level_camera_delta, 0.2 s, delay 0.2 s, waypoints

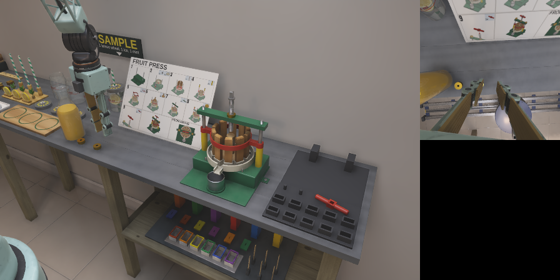R -420 642 1047, 1 100 -1, 77 -1 -64, 42. Camera 737, -1 56 83, 100 2 0

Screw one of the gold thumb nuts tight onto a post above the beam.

R457523507501487501499
